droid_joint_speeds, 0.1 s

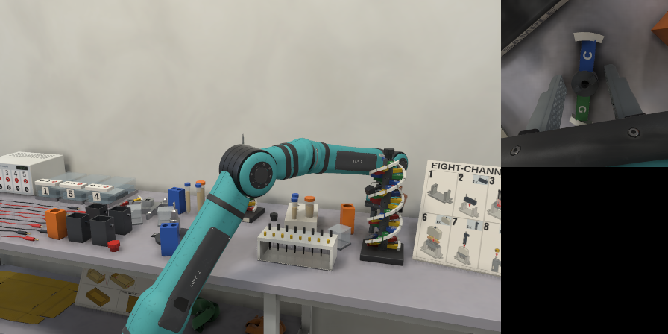R joints 21 32 69 -4 92 -16, 849 -316 19, -24 2 -97, 9 100 0, 43. Base. Camera -494 -777 590, 78 57 -25, 58 -81 -1

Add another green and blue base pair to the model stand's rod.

[0.00, 0.00, -0.01, 0.00, 0.01, 0.00, 0.98, 0.000, 0.000, 0.00]
